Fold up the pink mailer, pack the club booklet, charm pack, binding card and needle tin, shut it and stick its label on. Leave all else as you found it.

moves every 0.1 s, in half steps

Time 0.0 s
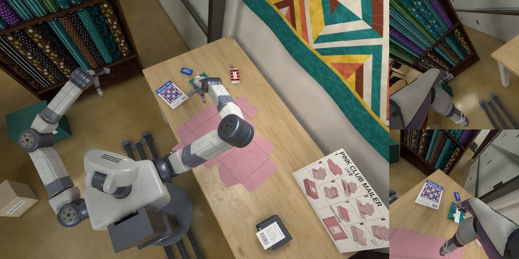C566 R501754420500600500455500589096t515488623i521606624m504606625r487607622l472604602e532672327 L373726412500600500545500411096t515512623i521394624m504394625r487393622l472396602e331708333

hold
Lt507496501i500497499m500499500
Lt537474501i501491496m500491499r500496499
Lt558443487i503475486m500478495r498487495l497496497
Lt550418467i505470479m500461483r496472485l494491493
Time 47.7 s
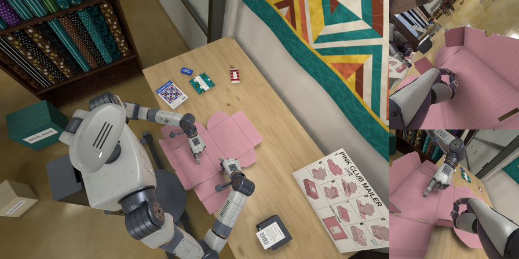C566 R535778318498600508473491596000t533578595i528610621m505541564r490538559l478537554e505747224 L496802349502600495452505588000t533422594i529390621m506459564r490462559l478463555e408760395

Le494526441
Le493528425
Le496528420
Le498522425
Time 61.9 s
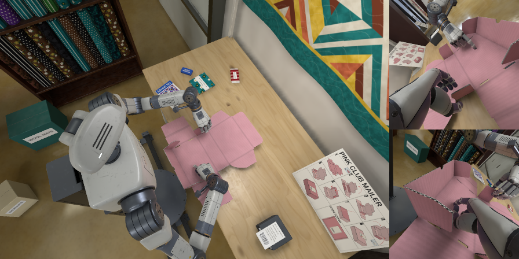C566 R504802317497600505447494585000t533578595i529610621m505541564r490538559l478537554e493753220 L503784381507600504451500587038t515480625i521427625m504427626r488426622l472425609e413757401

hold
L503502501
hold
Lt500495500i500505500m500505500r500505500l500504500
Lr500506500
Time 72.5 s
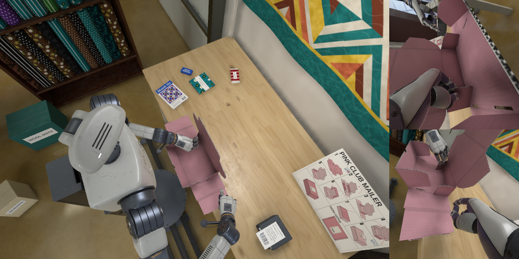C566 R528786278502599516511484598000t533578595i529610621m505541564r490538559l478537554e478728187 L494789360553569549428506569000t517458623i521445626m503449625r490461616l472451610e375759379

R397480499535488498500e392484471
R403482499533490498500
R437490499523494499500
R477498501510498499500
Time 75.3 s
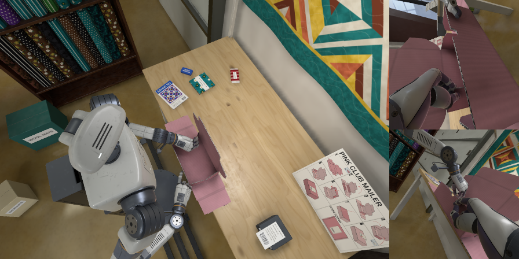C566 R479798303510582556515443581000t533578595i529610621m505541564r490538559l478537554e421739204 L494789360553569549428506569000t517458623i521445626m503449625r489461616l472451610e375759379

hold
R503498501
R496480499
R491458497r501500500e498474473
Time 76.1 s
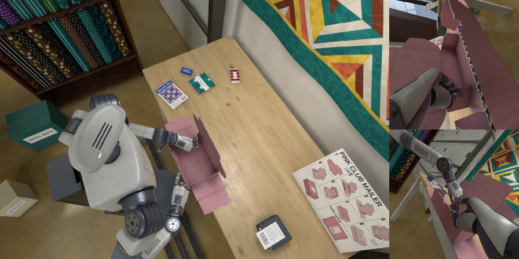C566 R477786298510582556514443581000t533578595i529610621m505541564r491538558l478537555e421731197 L494789360553569549428506569000t517458623i521445626m503449625r489461616l472451610e375759379

R547494408496494501500
R549498403494494502500
R549496403494496502500
R545498410494496500500
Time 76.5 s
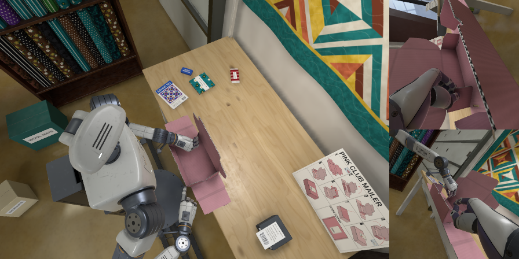C566 R486785278507584554512446583000t533578595i529610621m505541564r490537558l478537555e424724190 L494789360553569549428506569000t517458623i521445626m503449625r490461616l472451610e375759379

R532498442
R516500476498498501500
hold
hold
hold
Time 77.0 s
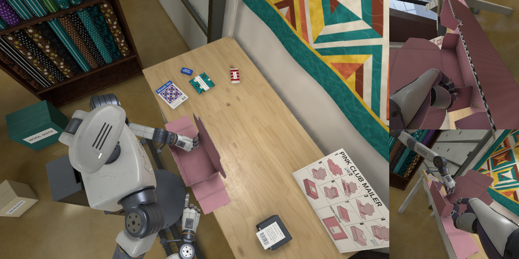C566 R489785273507585553510447584000t533578595i529610621m505541564r490537558l478537555e425722188 L494789360553569549428506569000t517458623i521445626m503449625r490461616l472451610e375759379

hold
hold
R503502503
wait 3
R518512469510508499500
R531524438522516495500
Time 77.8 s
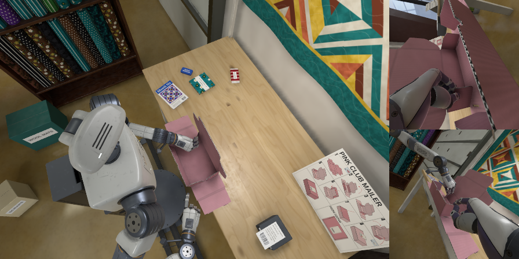C566 R489785272507584554511445583000t533578595i529610621m505541564r490537558l478537555e424723189 L494789360553569549428506569000t517458623i521445626m503449625r490461616l472451610e375759379

R534540427529524493500e458544553
R527552439529524493500
R522566456527524492500
R520574464527526492500
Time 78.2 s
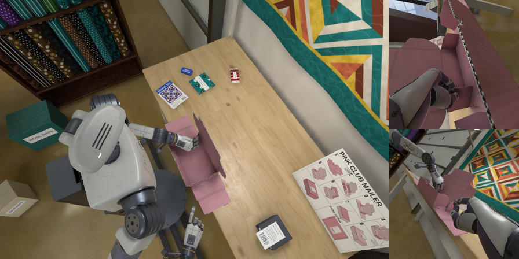C566 R495794259521571567520430568000t533578595i529610621m505541564r490537558l478537555e418733200 L494789360553569549428506569000t517458623i521445626m503449625r490461616l472451610e375759379

R517582474525526492500
R514588479523524493500e525568559
R512590492515516493500
R511586501508510498500
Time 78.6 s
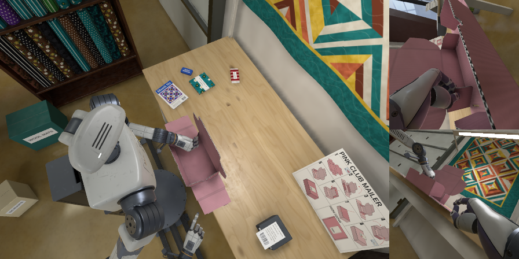C566 R498810255536558573525419552000t533578595i529610621m505541564r490537558l478537555e422746212 L494789360553569549428506569000t517458623i521445626m503449625r489461616l472451610e375759379

R510582512
R512572517
R523548528
R536522535e529520512
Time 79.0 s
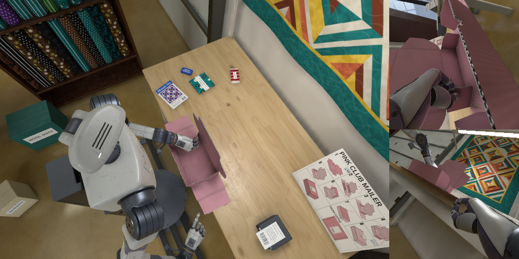C566 R501823258537557573526418551000t533578595i529610621m505541564r490537558l478537555e430755219 L494789360553569549428506569000t517458623i521445626m503449625r490461616l472451610e375759379

R542506539e521514508
R541496538498498501500e518510505
R531466526496492501500e502492485
R522436510492484502500e489472457
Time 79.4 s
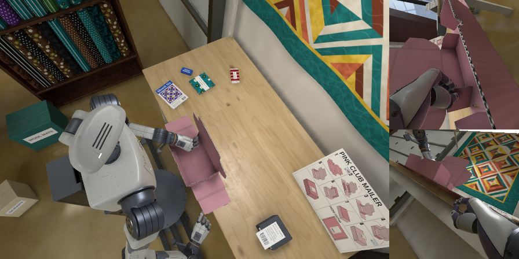C566 R507823264536557573526418551000t533578595i529610621m505541564r490537558l478537555e434756219 L494789360553569549428506569000t517458623i521445626m503449625r490461616l472451610e375759379

R515420502489478504500e490460440 L502518506
R516422505489474504500e506462437 L504514505
R519430515487470504500i499500500e527466437 L506510505
R520440519487466504500e546470440 L508506504497500505500
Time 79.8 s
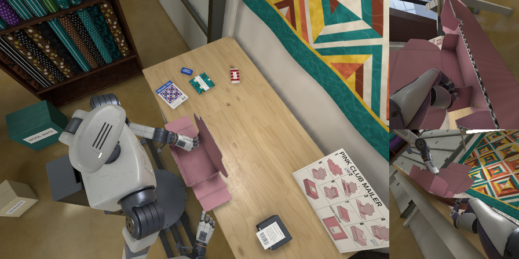C566 R510808266522565573517424562000t533578595i529609622m505541564r490537558l478537555e434749207 L494789360552570549428505569000t517458623i521445626m503449625r489461616l472451610e375759379

R522444523487466504500e558472444 L508502504497500505500
R523446526484466503500i500502499 L508500504
R525448534484464503500
R525452540484464501500 Lm502510494r499494504
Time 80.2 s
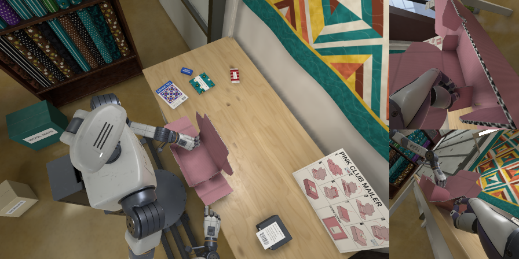C566 R514797271503572569503431572000t533578595i528608622m505541564r490537558l478537555e447744197 L495788361551571549427505568000t517458623i521445626m503448626r489459617l472451610e377760380

R526456544483466499500i501503499
R526458549482466497500i501503499
R527458552484466495500i501504499
R526458557485468492500 Lr499496503
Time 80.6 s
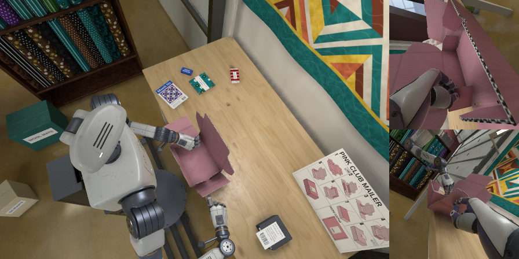C566 R517790278491579560486439578000t533578595i529609622m505541564r490537558l478537555e464741194 L495788361551571549427505568000t517458623i521445626m504448626r489460618l472451610e377760380

R524456564485468486500i500503499
R521456569486472481500
R509462564490488476500i499503499e547496510
R498470555498504473500i499502499e506496498
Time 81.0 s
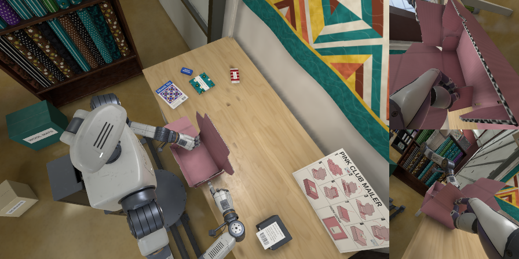C566 R522781292490587549463451579000t533578595i529611621m505541564r490537558l478537555e480741197 L495788361551571549427505569000t517458623i521445626m504448626r489460618l472451610e377760380

R491484532502508480500i499502499
hold
Ri500501499
Lr499497502
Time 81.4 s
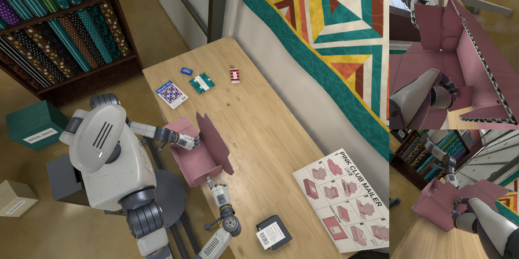C566 R521779296499587550462454580000t533578595i528611621m505541564r490537558l478537555e478740196 L495788361551571549427505569000t517458623i521445626m504448626r489460618l472451610e377759380

hold
R500500500i500499500
hold
R497498499
Ri500499501
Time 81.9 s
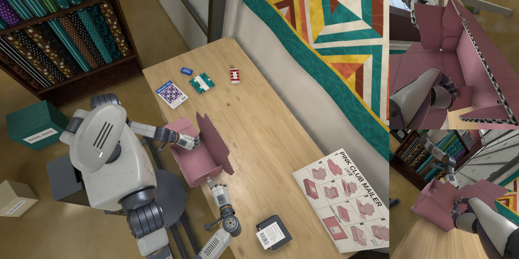C566 R521779295499586550462453580000t533578595i528610621m505541564r490537558l478537555e478740196 L495788361551571549427505569000t517458623i521445626m504448626r489460618l472451610e377759380

Li498522490r500498501
hold
Ri501501500
hold
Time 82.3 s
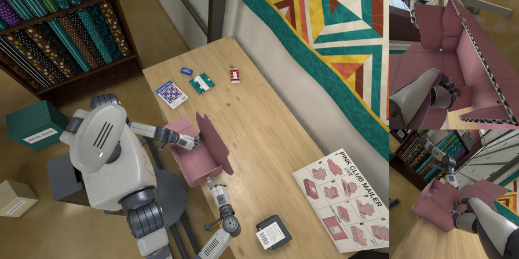C566 R521778295499586550462453580000t533578595i528609622m505541564r490537558l478537555e478740195 L495788361551571549427505569000t518458623i522445626m504448625r489460618l472451610e377759380

hold
Rt500498502i500501500m500499501
Rt499484516i498499501m500497512r500498504l500500501
Rt494457529i496498502m500510541r500499529l502496513
Rt489432528i494496502m499542557r498521556l500507541
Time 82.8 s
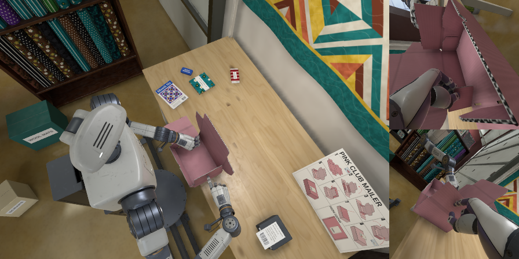C566 R521779295499586550462453580000t531563610i527609623m505537579r490534566l479536558e478740195 L495788361551571549427505569000t518458623i522445626m504448625r489460618l472451610e377759380

Rt487432514i495497501m499565546r498556557l494541552
Rt488449501i497498501m499556521r498564534l493571532 Lm501509495r500499500
Rt492473496i498500500l495560506
Rt496487497i498501500m500511499r500519499l497530493
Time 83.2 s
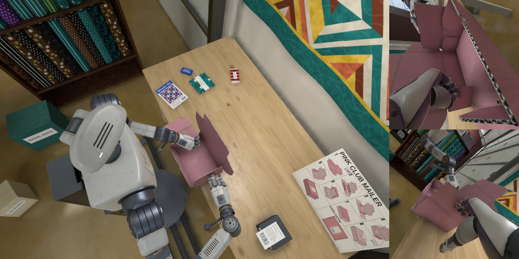C566 R521779295499586550462453580096t516491624i522605624m504604626r488597623l472600604e478740195 L495788361551571549427505569000t518458623i522445626m504448625r489460617l472451610e377759380

Rr500512498l500508496
Rl500503499
Rt500501500i500498500m500499500r500503499l500501500
R501500510504504492500t500512501i500489501m500488500r500488500l500492504 L497510499
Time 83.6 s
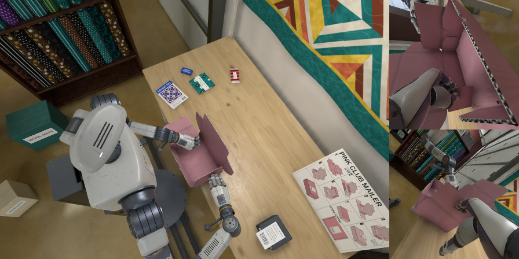C566 R521778295499586550462453580096t516489623i520603625m504605625r488605621l472604602e478740195 L495788361551571549427505569000t518458623i522445626m504448625r489460617l472451610e377759380

R500498527509506481500t500515501i500486501 L495516497501500497500
R500496540512508471500t500515501i500487500m500488500r500488500l500493504 L492522496503500495500
R499494544513510469500t499507500i501496500m500489500r500490500l501494503 L493526498504500492500
R497498543510510472500t500511500i500495500m500496500l501492503 L496524499
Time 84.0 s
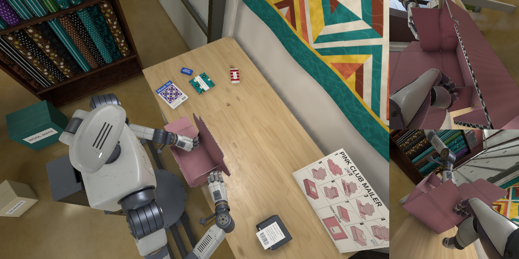C566 R521778302515582556459454579070t515504624i521588625m504590625r488591622l472595607e473744198 L494789360554568550427507568000t518458623i522445626m504448625r490461616l472451610e374759378

R494506542506508479500t501525498i500488500m500493500l501493502
R490514543503506482500t502538493i499482498m500490499
R488520542502506485500t500495500i501505500m500498500
R486526536498504488500i501514501
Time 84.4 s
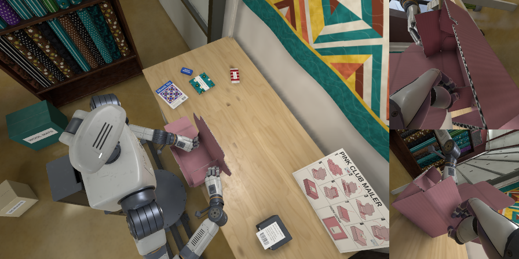C566 R520779310530576558456457579035t516525623i520568623m504582625r488586622l473588609e468748201 L494789360555567551427507568000t517458623i522445626m504448625r490461616l472451610e373759377

R487534527496502493500t499476503i502522502
R491538524494500500500i502522501 Li498523489m501510494r498492505
R493542519490498503500i502514499
R493546513486494509500
